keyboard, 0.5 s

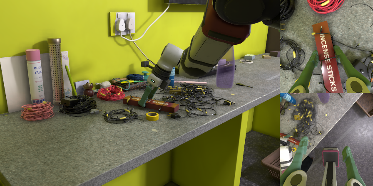R 450 43 1000, -11 97 22, 93 18 -33, 100. L 25 327 993, -41 88 22, 47 0 88, 43. Camera 355, 0 29 96, 100 0 0

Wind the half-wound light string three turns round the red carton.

L> z15
